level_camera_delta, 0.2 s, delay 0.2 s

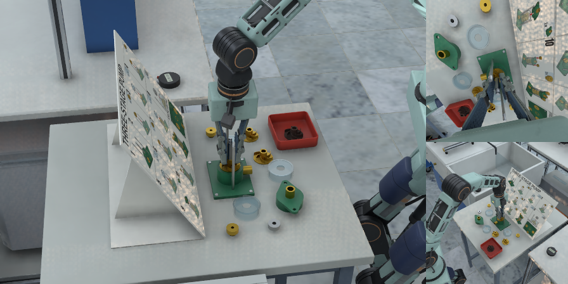R 33 983 1200, -2 100 9, -99 -1 -13, 16. Base. Camera 1059, 0 62 78, 100 0 0

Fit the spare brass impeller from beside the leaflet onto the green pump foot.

R500492500500501500513 B500500500
